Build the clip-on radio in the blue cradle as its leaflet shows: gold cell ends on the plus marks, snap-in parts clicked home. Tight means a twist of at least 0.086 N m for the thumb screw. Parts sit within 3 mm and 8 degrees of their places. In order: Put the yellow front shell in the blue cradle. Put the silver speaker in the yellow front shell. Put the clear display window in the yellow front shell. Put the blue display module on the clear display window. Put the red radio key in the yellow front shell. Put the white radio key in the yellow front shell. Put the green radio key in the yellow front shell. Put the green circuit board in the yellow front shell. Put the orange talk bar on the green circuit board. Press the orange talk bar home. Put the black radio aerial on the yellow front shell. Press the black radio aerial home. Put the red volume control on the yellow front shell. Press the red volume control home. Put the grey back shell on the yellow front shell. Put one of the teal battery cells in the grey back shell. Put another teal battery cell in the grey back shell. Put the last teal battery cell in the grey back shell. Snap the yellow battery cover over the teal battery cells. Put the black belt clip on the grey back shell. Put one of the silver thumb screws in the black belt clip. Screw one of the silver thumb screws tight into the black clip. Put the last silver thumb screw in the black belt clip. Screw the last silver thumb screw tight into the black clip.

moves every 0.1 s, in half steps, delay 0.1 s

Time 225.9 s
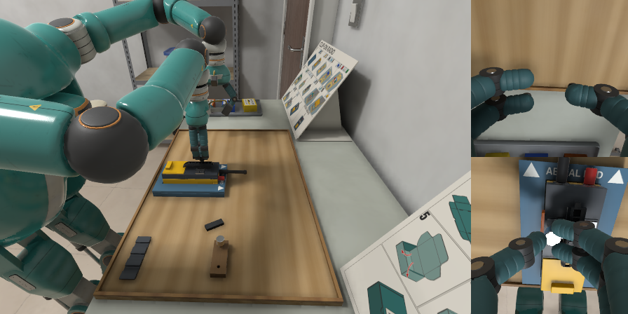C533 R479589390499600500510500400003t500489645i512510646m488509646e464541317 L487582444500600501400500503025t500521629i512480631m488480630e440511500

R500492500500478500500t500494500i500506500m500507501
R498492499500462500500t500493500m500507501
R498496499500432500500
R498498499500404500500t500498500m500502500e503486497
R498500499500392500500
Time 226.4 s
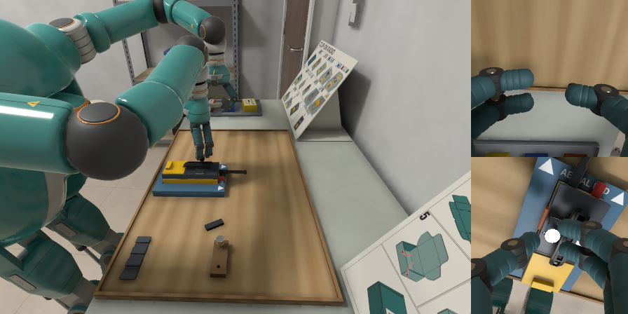C533 R479588390499600500548500412017t500482645i512516646m488516647e464540317 L487582444500600501400500503025t500521629i512480631m488480630e440511500

R499500498500392500500
R499498498500392500500
R499500498500392500500
R499500498500390500500e499488496
R501500498500390500500
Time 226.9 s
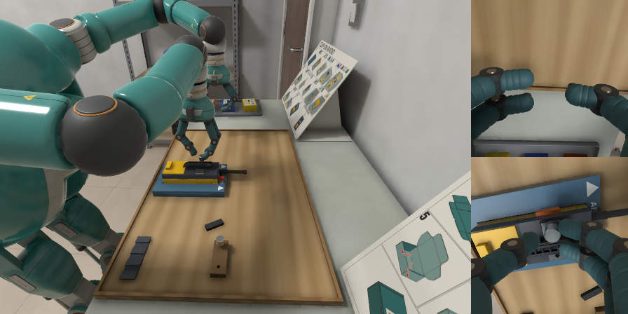C533 R478588389499600500600501494017t500482645i512516646m488516646e465538316 L487582444500600501400500503025t500521629i512480631m488480630e440511500

R501500498500390500500
R501502498500392500500
R502500499500390500500
R502500499500390500500
R502500499500392500500e501490496
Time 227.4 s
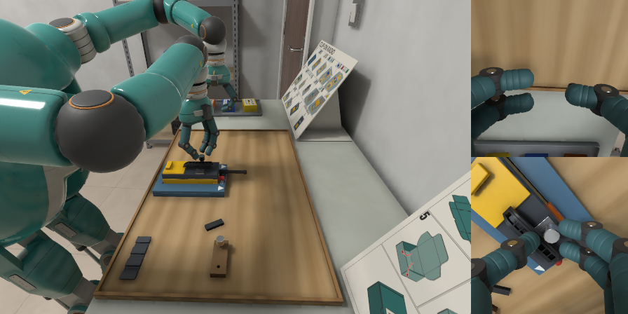C533 R479588388499600500557501582017t500482645i512516646m488516646e464536315 L487582444500600501400500503025t500521629i512480631m488480630e440510500

R502498499500390500500
R502498499500390500500
R502500501500392500500
R504502501500392500500
R501502502500390500500
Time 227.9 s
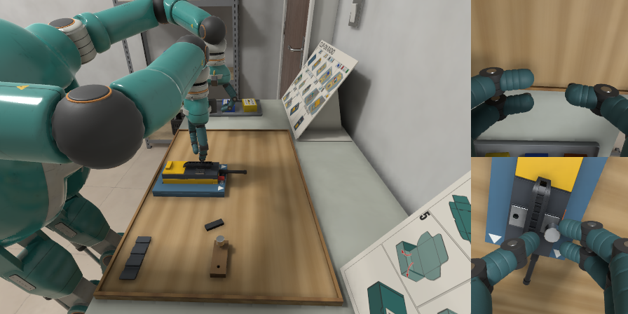C533 R479588388499600500461500592017t500482645i512516646m488516646e465534315 L487582444500600501400500503025t500521629i512480631m488480630e440511500

R501500502500390500500e501490502
R501500502500390500500
R501500502501390498500
R501500502501390498500
R499500502500388500500
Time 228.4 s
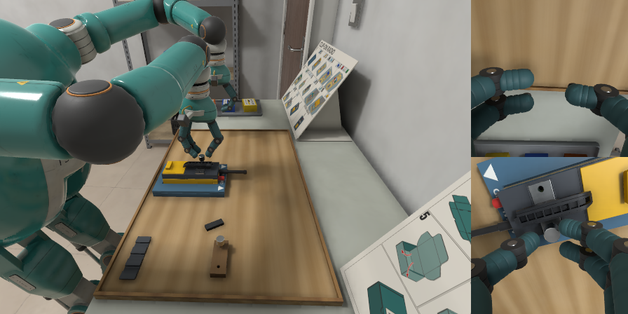C533 R480588389499600500403499525017t500482645i512516646m488516646e465533315 L487582444500600501400500503025t500521629i512480631m488480630e440511500

R499502504500388500500e501492504
R499502504500390500500
R499502502500390500500
R498504501500392500500
R498504501501398498500
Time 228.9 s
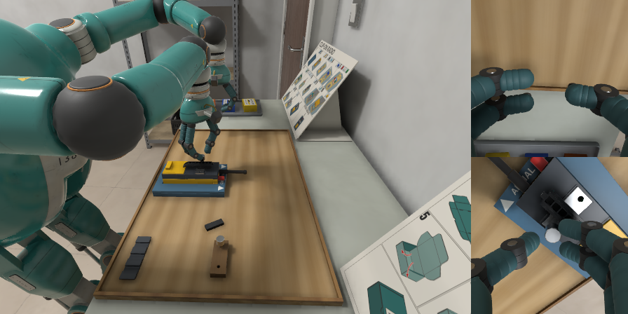C533 R480588390499600500436499423017t500482645i512516646m488516646e465532316 L487582444500600501400500503025t500521629i512480631m488480630e440511500

R498502499501436498500
R501502498500476500500
hold
R500500500
Rt500503500i500497500m500496500
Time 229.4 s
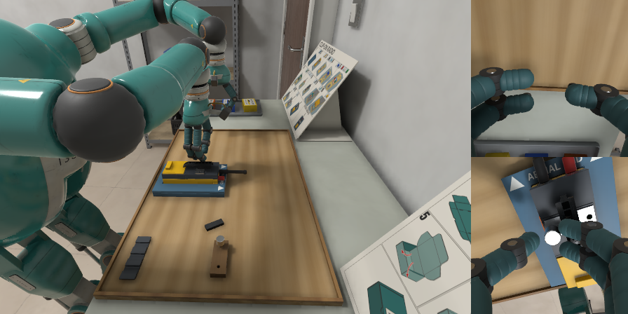C533 R479589390499600500470500405017t500482645i512516646m488516646e465533316 L487582444500600501400500503025t500521629i512480631m488480630e440511500

R500502500500504500500t500504500i500496500m500495500
R500506500500506500500
R500506500500506500500t500504500i500496500m500496500
R500502500500508500500t500501500i500499500m500499500
R500502500500512500500t500505498i500496499m500495498
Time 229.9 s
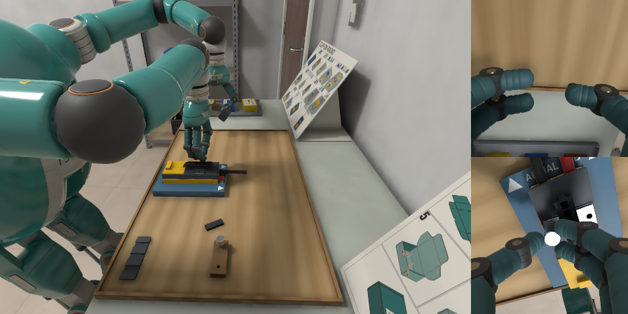C533 R479589389499600500466500406008t500487645i512512646m488512647e465533316 L487582444500600501400500503025t500521629i512480631m488480630e440511500

R500502500500522500500t500511495i500492497m500491496
R502502501500556500500t500515492i500489495m500488494e499496502
R502500499500590500500t500514493
R502500499500606500500t500514494i500489496m500489496
R501502498500610500500t500510496i500491497m500492497
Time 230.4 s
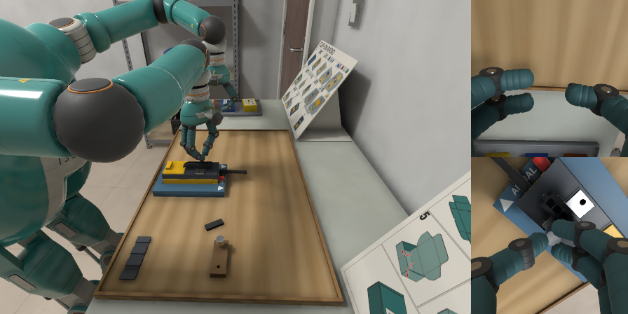C533 R480589389500600500425500434002t500491643i512510645m488509645e465533316 L487582444500600501400500503025t500521629i512480631m488480630e440510500

R501502498500612500500t500506498i500495498m500495498
R499502498500612500500t500501500i500498500m500498500e501502498
R499502498499610502500
R499504498499610502500
R499504498500610500500
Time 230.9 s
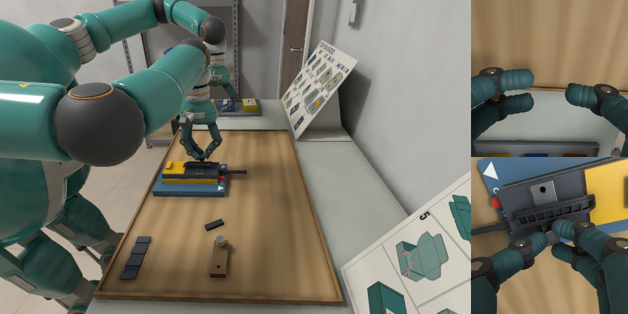C533 R480589389499600499405499531003t500490644i512510646m488509646e465534315 L487582444500600501400500503025t500521629i512480631m488480630e440511500

R499504498500610500500i500499499m500499499e499504496
R499504498500612500500t500502499
R496504499500612500500
R496504499500612500500
R496502499500610500500
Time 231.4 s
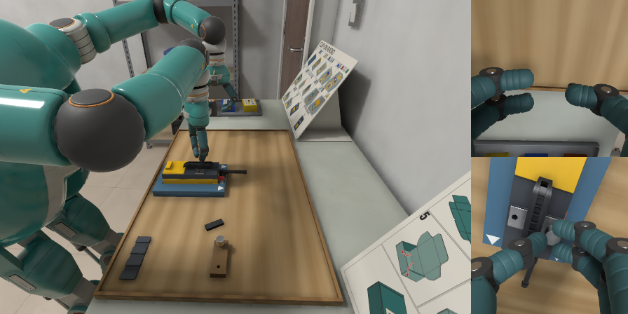C533 R479589388500600500478500597003t500489644i512510646m488509645e465536315 L487582444500600501400500503025t500521629i512480631m488480630e440511500

R498502501500610500500e500504500
R498502501500612500500
R498502501502612501500
R498502501502610501500
R499502504500610500500
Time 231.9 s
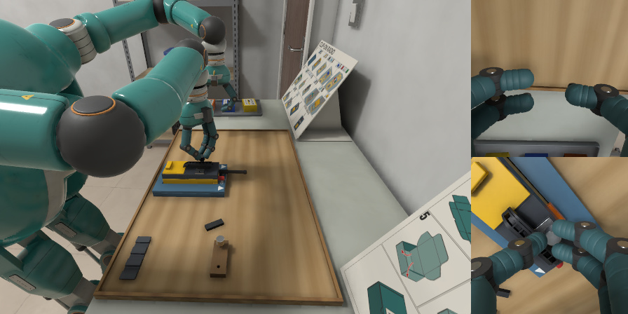C533 R479589388499600500565501576003t500489644i512511646m488509645e464538315 L487582444500600501400500503025t500521629i512480631m488480630e440511500

R499502504500612500500e501504504
R499502504500612500500
R501502502500610500500
R501502502500612500500
R501502502500610500500
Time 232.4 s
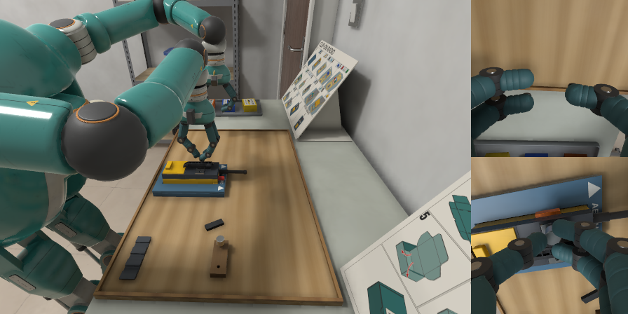C533 R478589389499600500597501475003t500489644i512511646m488509645e464540316 L487582444500600501400500503025t500521629i512480631m488480630e440511500

R501504502500612500500
R501502502500610500500e499506504
R504502501500612500500
R504502501500604500500
R502502501500566500500
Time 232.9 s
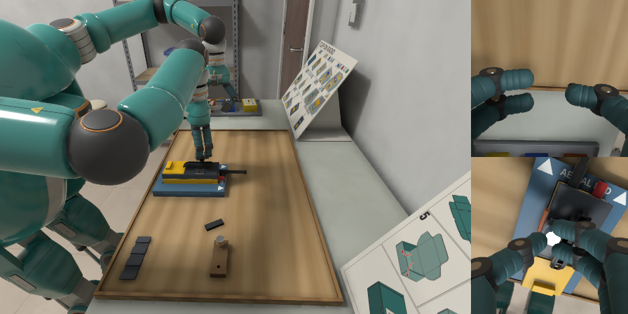C533 R479589390499600500528500404003t500489644i512511645m488509645e464542317 L487582444500600501400500503025t500521629i512480631m488480630e440511500

hold
hold
hold
R500498500500496500500t500501500m500499500
R500494500500492500500t500498501i500502501m500502501
R500492500500478500500t500495501i500505501m500506501
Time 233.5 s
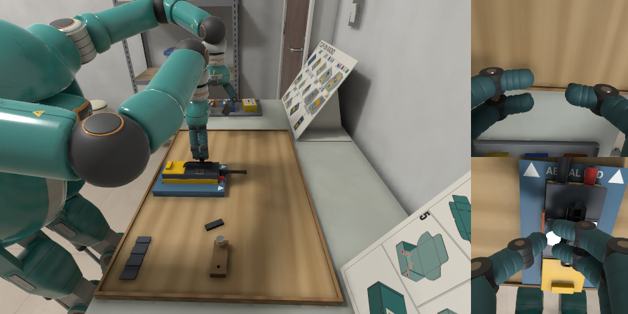C533 R479589390499600500510500401003t500489644i512511646m488509645e464543317 L487582444500600501400500503025t500521629i512480631m488480630e440511500

R500494500500462500500t500494501i500506501m500507501
R498496499500434500500t500495501
R498498499500406500500i500502500
R498498499500394500500e502484494
R498500499500390500500
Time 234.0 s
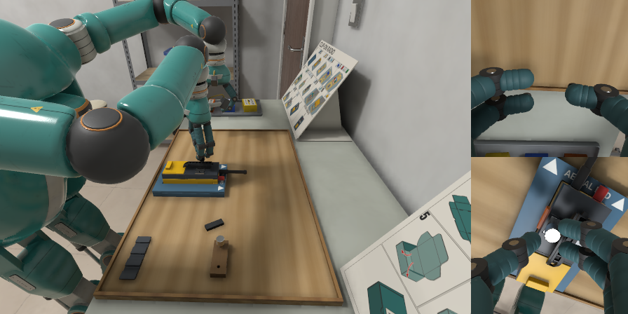C533 R479588390499600500555500417016t500483645i512516647m488516647e464542317 L487582444500600501400500503025t500521629i512480631m488480630e440511500

R499500498500392500500
R499500498500392500500
R499500498500392500500
R501500498500390500500
R501500498500390500500e500486494
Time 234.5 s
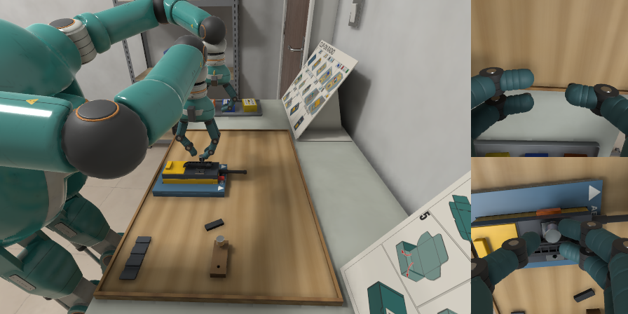C533 R478588389499600500600501502016t500483645i512516646m488516647e464539316 L487582444500600501400500503025t500521629i512480631m488480630e440511500

R501500496500392500500
R502500499500392500500
R502502499500392500500
R502500499500390500500
R502500499500392500500
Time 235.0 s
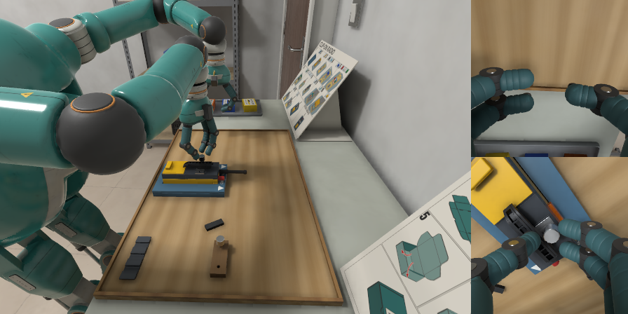C533 R479588389500600500560500580016t500483645i512516646m488516647e464537315 L487582444500600501400500503025t500521629i512480631m488480630e440511500

R502500501500392500500
R502500501500392500500e502488501
R502500501500392500500
R504500501500392500500
R502500501500392500500
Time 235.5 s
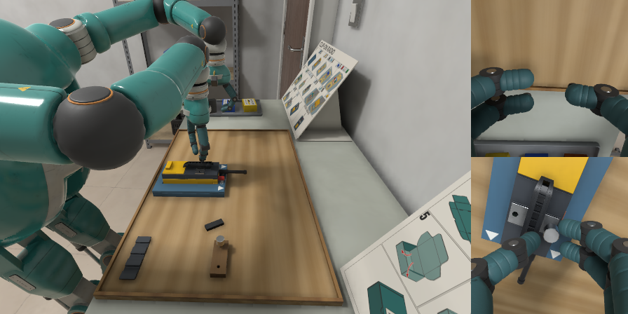C533 R479588388499600500454500589016t500483645i512516646m488516647e465535315 L487582444500600501400500503025t500521629i512480631m488480630e440511500

R501502502500392500500
R501502502500392500500
R501504504500392500500e501492502
R499504504501390498500
R499502502501398498500
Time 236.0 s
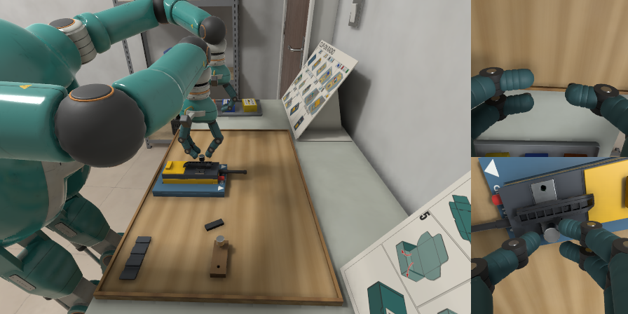C533 R480588389499600500402499519016t500483645i512516646m488516647e465534316 L487582444500600501400500503025t500521629i512480631m488480630e440511500

R500502500500436500500
R500502500500476500500
hold
hold
Rt500504500i500496500m500496500
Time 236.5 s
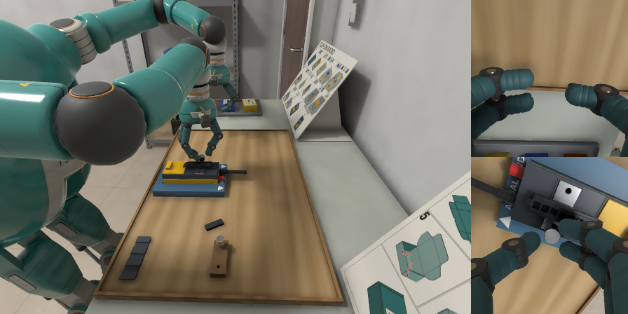C533 R480589389499600500408499461016t500483645i512516646m488516647e465534316 L487582444500600501400500503025t500521629i512480631m488480630e440511500

Rt500505500i500495500m500495500
Rm500495500
Rt500501500i500499500m500499500
Rt500505498i500496498m500496498
hold
Rt500505498i500496499m500496499
R500504500500504500500
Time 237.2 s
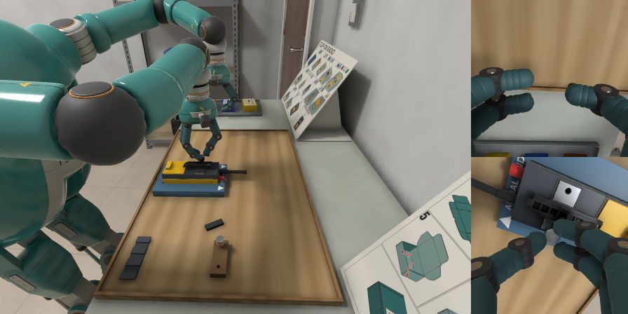C533 R480589389499600500408499461004t500489644i512511646m488510645e465534316 L487582444500600501400500503025t500521629i512480631m488480630e440511500

R501506498500512500500
R501506498500546500500i500497499
R501506496500582500500
R499506496499600502500
R499506498499604502500e498502499
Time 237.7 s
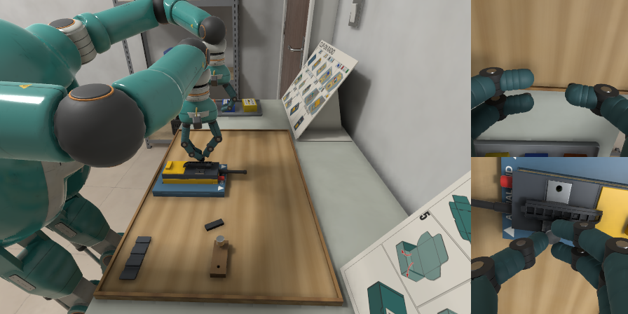C533 R480589389500600500400500492001t500490644i512510645m488509645e465535315 L487582444500600501400500503025t500521629i512480631m488480630e440511500

R499506498500604500500i500499500
R499506498500604500500m500498499
R499506498499606502500
R499506498499606502500
R496506499500606500500
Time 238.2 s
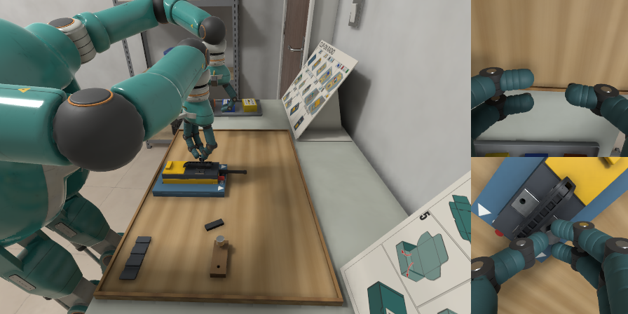C533 R480589388500600500429500571001t500490644i512509645m488508645e464536315 L487582444500600501400500503025t500521629i512480631m488480630e440511500

R496506499500606500500e501504498
R496506499500606500500m500499500
R496506499500604500500
R498506501500604500500
R498506501499604502500
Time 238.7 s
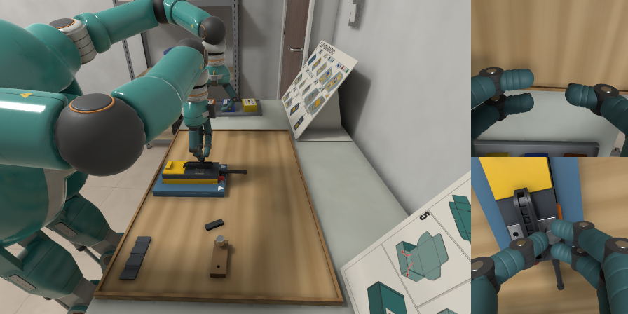C533 R479589388500600500527500596001t500491644i512509645m488508645e464537315 L487582444500600501400500503025t500521629i512480631m488480630e440511500

R498506501499604502500
R498506501500606500500
R499506502500606500500e499508502
R499506502500604500500
R499506502500604500500
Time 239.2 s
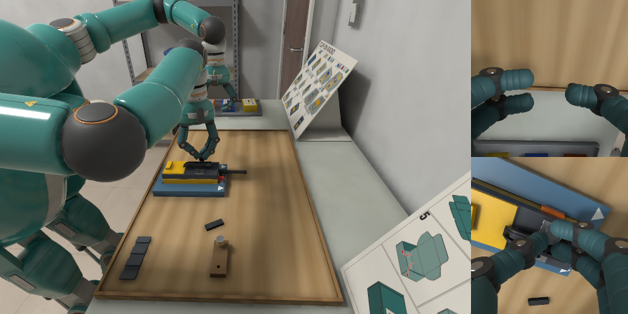C533 R478589389500600500595501533001t500491644i512509645m488508645e464540315 L487582444500600501400500503025t500521629i512480631m488480630e440511500

R499506502500604500500
R501506502500606500500
R502506501500604500500e499508504
R502506501500604500500e502486499
R502504501500606500500
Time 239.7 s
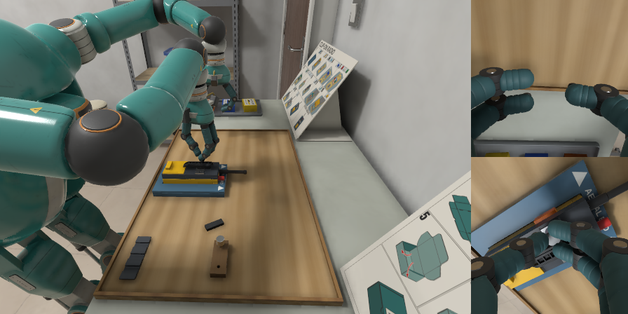C533 R479589390500600500581500442001t500491644i512506644m488510646e464542317 L487582444500600501400500503025t500521629i512480631m488480630e440511500

R502504499499606502500e500498500
R501506498499600502500
R501506498500562500500
R498506499500524500500i500503502
hold
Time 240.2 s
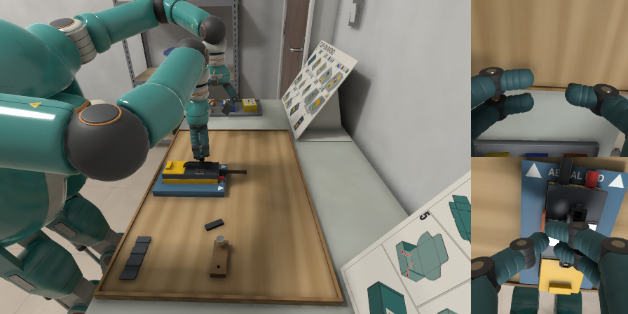C533 R479589390500600500511500401000t500491644i512504644m488511646e464541317 L487582444500600501400500503025t500521629i512480631m488480630e440511500

Rt500502500
hold
R498504499t500499500i500506502m500500499
R498502499t500492501i500512502m500505500
R499500498t500488501i500515502m500508500
R499498498t500489502i500515503m500509501
R500492500m500506501
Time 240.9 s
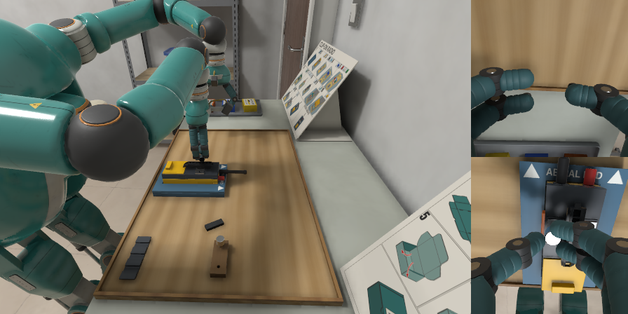C533 R479589390500600500509500400006t500487644i512509645m488513646e464541317 L487582444500600501400500503025t500521629i512480631m488480630e440511500

R500488500i500504500
R500480500t500499500i500501500
R500472500
R500474500
R500486500
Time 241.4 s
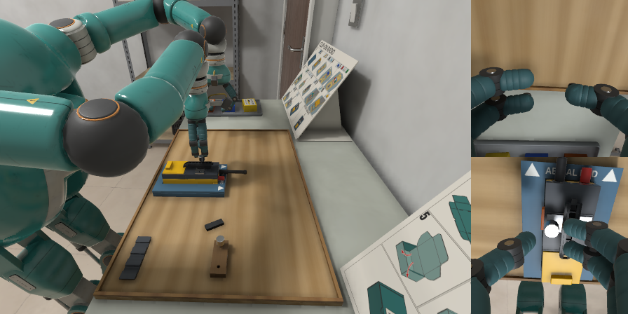C533 R479585390500600500509500400024t500479646i512520646m488520647e465538317 L487582444500600501400500503025t500521629i512480631m488480630e440511500

R500494500
hold
hold
hold
R502502492500494500500t500499500i500501500m500501500
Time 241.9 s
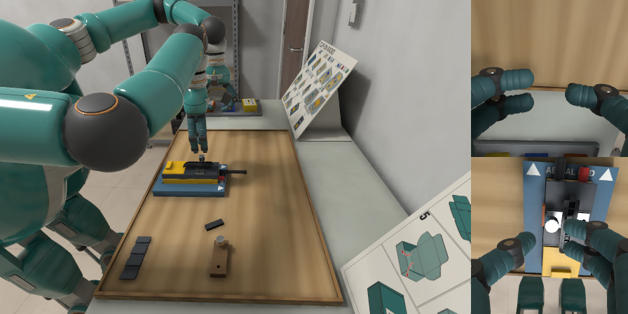C533 R479582390500600500509500400024t500479646i512520647m488520647e465537317 L487582444500600501400500503025t500521629i512480631m488480630e440511500

R506502481500484500500
R511500453500462500500
R517500426500438500500
R522500402500418500500
R523500390500408500500
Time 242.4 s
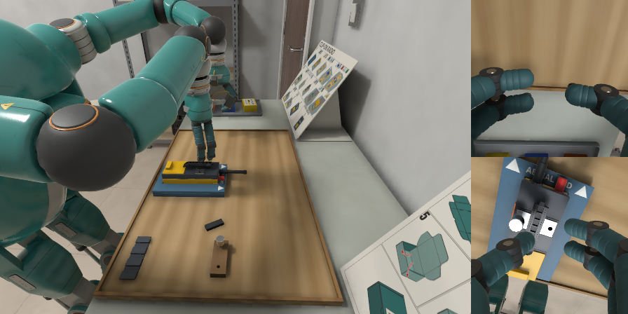C533 R482582377500600500543500410026t500478646i512521647m488521647e464537308 L487582444500600501400500503025t500521629i512480631m488480630e440511500

R526500387500404500500e469486406
R528502383500402500500
R527508385498402499500
R526518389498404499500
R523530398500412500500
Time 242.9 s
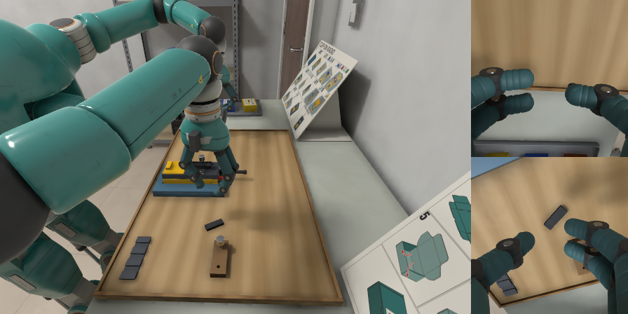C533 R490584346500600500597500476026t500478646i512521647m488521647e455535283 L487582444500600501400500503025t500521629i512480631m488480630e440511500

R521536412499424502500
R514528444498450499500
R506518471498474499500
R503508490500490500500
hold
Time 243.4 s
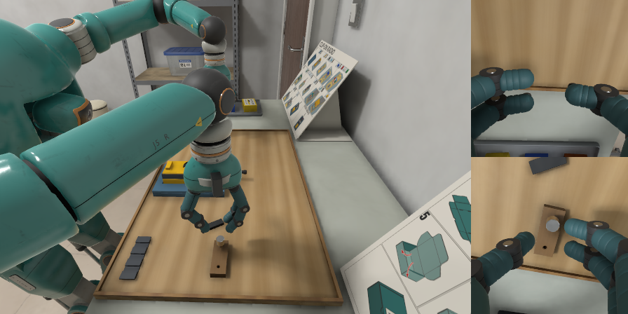C533 R493591330499600500597501524026t500478646i512521647m488521647e447537272 L487582444500600501400500503025t500521629i512480631m488480630e440511500

R500500500
hold
R500502500
R500510500
R499518502
R499524502
R500526500
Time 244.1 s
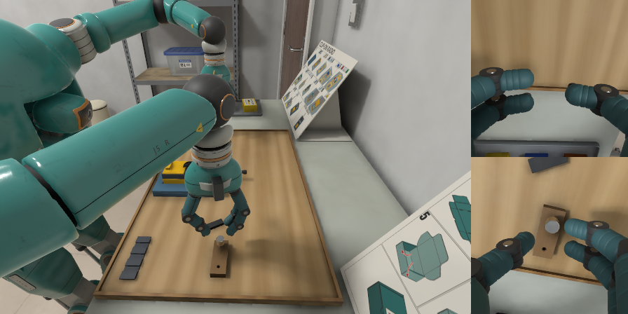C533 R494593330499600500597501525026t500478646i512521647m488521647e446538272 L487582444500600501400500503025t500521629i512480631m488480630e440511500

R500524500
R500520500
R500516500
R500512500
R500506500
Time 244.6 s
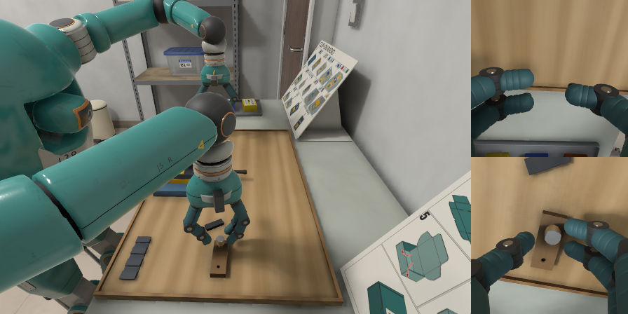C533 R493598330499600500597501525026t500478646i512521647m488521647e446541272 L487582444500600501400500503025t500521629i512480631m488480630e440511500

hold
hold
Rt500505500i500496500m500495500
Rt500506500i500495500m500494500
Ri500495500m500494500
Rt500506500i500495500m500494500
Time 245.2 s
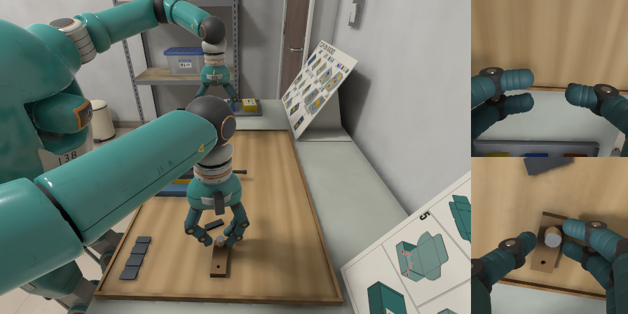C533 R493599330499600500597501525020t500481646i512519647m488518647e446542272 L487582444500600501400500503025t500521629i512480631m488480630e440511500

Rt500506500i500495500m500494500
Rt500506500i500495500m500494500
Rt500506500i500495500m500494500
Rt500500499i500495500m500499499
Rt500503498i500499499m500496498
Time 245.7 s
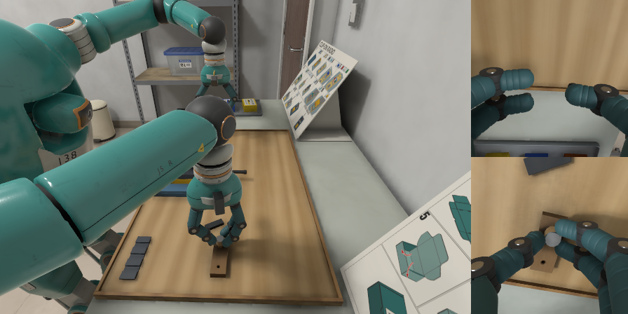C533 R493599330499600500597501525007t500488646i512513647m488512648e446541272 L487582444500600501400500503025t500521629i512480631m488480630e440511500

Rt500506497i500497498m500494497
Rt500509497i500497498
Rt500507498i500497499
hold
Rt500505498
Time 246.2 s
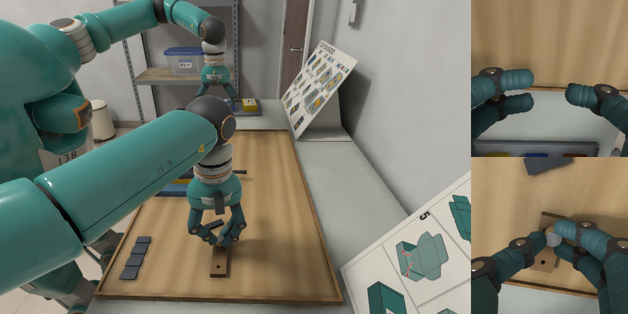C533 R493599330499600500597501525005t500489646i512512647m488511647e446541272 L487582444500600501400500503025t500521629i512480631m488480630e440511500

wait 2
R500496500
R500492500
R500486500
R500482500500498500500
R499480502500492500500
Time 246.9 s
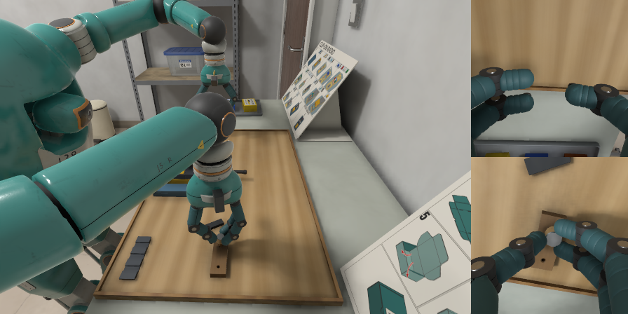C533 R493598330499600501597501525006t500489646i512512647m488511647e446541272 L487582444500600501400500503025t500521629i512480631m488480630e440511500

R496476507498484499500e506480502
R495458517498462499500
R492440527500436500500
R491442537500416500500
R488460540500406500500
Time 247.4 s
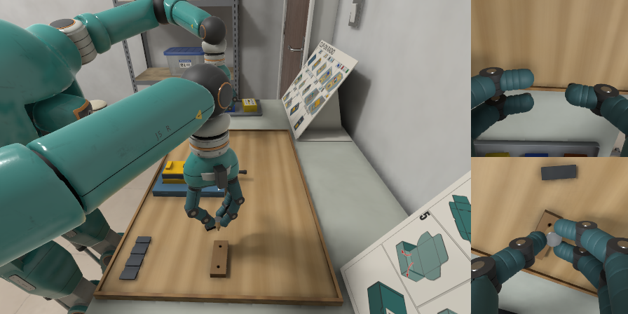C533 R493588333499600500585500552006t500489646i512512647m488511647e448535273 L487582444500600501400500503025t500521629i512480631m488480630e440511500

R488478542500402500500i500495498
R488492542500402500500t500506498
R488498542500402500500t500507497i500494498m500494498e516496525
R490500543500402500500
R490500543500400500500
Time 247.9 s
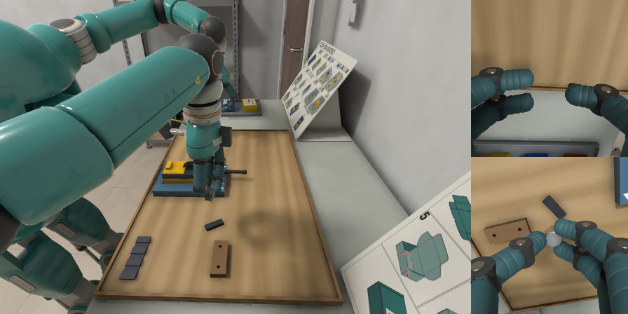C533 R489582345499600500513500599005t500489646i512512646m488511647e453533280 L487582444500600501400500503025t500521629i512480631m488480630e440511500

R488502542500400500500
R488500542500400500500
R488500542500400500500
R488500542500400500500
R490500543500400500500e514494531
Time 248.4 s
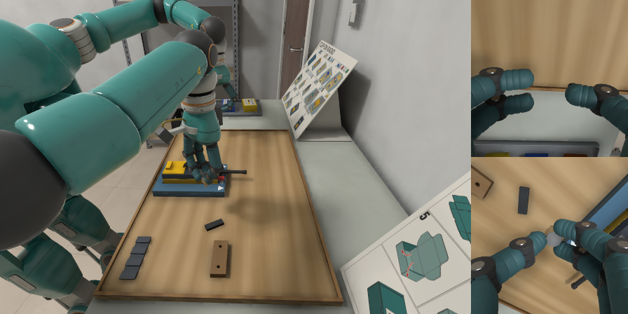C533 R486582356499600500428499570005t500489646i512512647m488511647e457534288 L487582444500600501400500503025t500521629i512480631m488480630e440511500

R490500543500402500500e514492531
R488500542501402498500
R488502542500400500500
R488498542500400500500
R488500542500402500500
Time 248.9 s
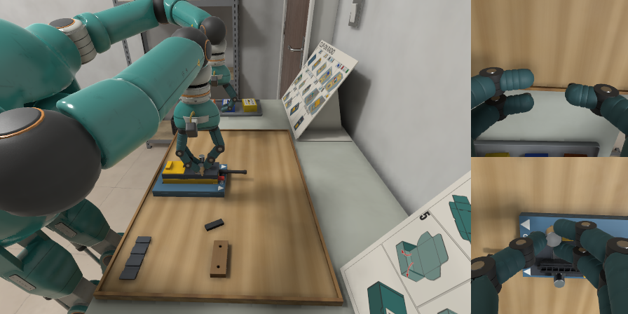C533 R483582368499600500401499484005t500489646i512512647m488511647e461533297 L487582444500600501400500503025t500521629i512480631m488480630e440511500

R488500540501404498500
R489500538500410500500
R491500533500424500500
R493508523500448500500t500506498i500495498m500495498
R497516512500472500500t500505498i500496498m500496499
